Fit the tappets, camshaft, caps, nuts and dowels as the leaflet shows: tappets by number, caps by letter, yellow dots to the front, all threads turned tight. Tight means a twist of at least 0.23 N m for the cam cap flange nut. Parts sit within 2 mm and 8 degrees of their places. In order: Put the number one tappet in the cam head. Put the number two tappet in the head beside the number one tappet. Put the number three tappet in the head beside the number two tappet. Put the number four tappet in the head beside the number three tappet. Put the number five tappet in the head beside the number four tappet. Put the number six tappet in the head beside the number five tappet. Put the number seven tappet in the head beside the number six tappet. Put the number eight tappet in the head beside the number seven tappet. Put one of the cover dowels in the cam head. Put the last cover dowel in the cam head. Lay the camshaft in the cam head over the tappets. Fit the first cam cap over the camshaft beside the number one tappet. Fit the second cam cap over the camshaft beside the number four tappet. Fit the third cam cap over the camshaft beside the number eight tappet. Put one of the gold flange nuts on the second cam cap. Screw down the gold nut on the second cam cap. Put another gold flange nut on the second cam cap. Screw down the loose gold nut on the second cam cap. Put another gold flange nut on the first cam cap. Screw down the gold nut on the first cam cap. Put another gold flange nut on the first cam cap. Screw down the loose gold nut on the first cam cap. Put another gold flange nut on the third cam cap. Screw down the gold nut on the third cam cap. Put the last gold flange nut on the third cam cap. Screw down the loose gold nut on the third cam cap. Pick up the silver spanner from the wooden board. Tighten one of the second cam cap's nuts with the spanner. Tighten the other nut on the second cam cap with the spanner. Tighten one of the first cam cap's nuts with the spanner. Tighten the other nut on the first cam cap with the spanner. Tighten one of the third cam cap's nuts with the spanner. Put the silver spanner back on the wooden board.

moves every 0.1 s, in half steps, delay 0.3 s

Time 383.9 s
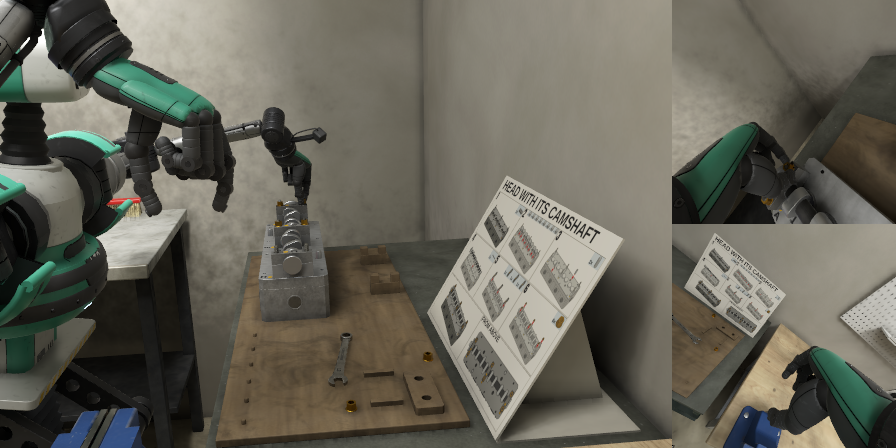C514 R463530397500600500600500507030t515516625i515578626m506544574r490540566l478539559e400543352 L476582626502600504450504413000t516464624i516441624m506456571r490460563l479461557e376549608

L501498502499606496500
L501498502498606497500m500500497r500499497l500499498
L501498502499608498500
L502500499499614498500m500500497l500499498
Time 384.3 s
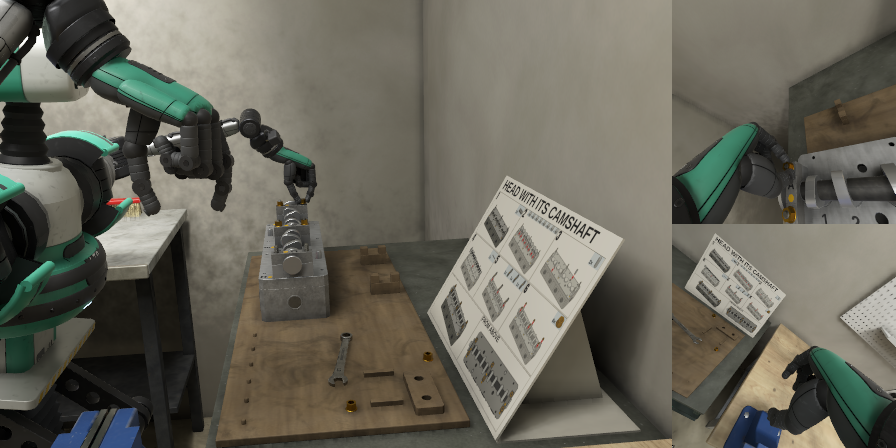C514 R463530397500600500600500507030t515516625i515578626m506544574r490540566l478539559e400543352 L476582626504600501402504482000t515464624i516441625m506456567r490460559l479460554e369550607

L502500499499618498500r499499499
L503498498500606497500
L502498496500564497500m500499498r500499499l500499499
L500498497500524500500
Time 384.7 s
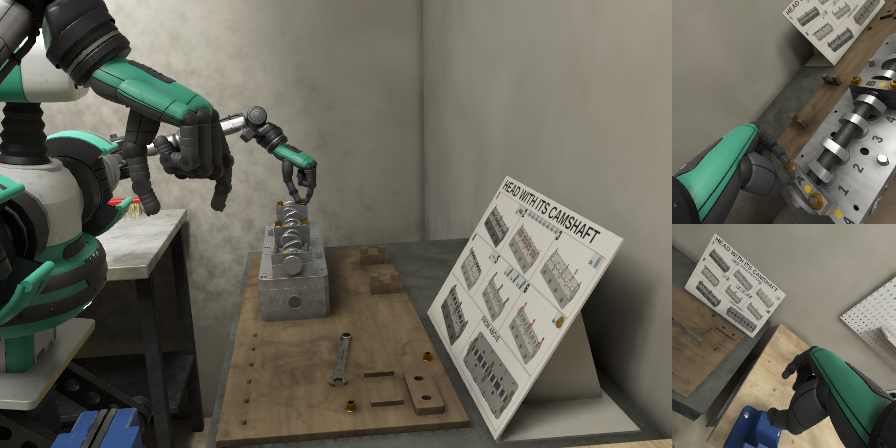C514 R463530397500600500600500507030t515516625i515578626m506544574r490540566l478539559e400543352 L476582626504600497412505548001t516464624i516441625m506456565r490459557l478459552e383548608

hold
Lt500487496r500498499
L500498497501486502500t500491497i501506498r500499500
L500498497501446502500t500498500i500501500r500501500
